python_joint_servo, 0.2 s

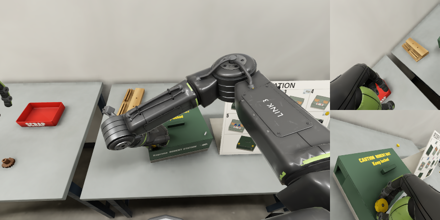R joints 87 5 -108 105 71 -110 163, 383 -33 119, 1 -1 -100, 48 -88 1, 18, tips 13 29 124, 24 63 125, 6 60 123, -10 43 56, -22 42 51. L joints 110 81 -90 117 91 -71 17, 433 331 334, 0 1 -100, -94 34 0, 11, tips 15 -29 124, 15 -65 126, 6 -44 74, -10 -40 66, -21 -39 59. Torso joints 462. Base. Camera 98 -12 628, 64 -13 -76, -20 -98 0
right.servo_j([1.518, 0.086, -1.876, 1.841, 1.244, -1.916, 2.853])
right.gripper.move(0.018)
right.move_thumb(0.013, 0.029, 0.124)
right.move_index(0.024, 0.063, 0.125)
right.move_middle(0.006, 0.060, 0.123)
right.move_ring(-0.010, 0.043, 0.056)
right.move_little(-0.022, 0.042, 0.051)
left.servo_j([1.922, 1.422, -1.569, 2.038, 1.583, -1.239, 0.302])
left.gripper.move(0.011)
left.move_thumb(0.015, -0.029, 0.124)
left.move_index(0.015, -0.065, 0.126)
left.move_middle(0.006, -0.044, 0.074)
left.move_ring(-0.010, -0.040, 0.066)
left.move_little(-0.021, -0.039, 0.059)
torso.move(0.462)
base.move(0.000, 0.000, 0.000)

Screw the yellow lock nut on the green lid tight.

right.servo_j([1.540, 0.097, -1.895, 1.883, 1.192, -1.885, 2.772])
right.gripper.move(0.023)
right.move_thumb(0.013, 0.026, 0.124)
right.move_index(0.024, 0.067, 0.125)
right.move_middle(0.006, 0.064, 0.123)
right.move_ring(-0.011, 0.043, 0.056)
right.move_little(-0.021, 0.041, 0.052)
left.gripper.move(0.010)
left.move_thumb(0.015, -0.028, 0.124)
left.move_middle(0.006, -0.043, 0.074)
left.move_little(-0.021, -0.039, 0.058)
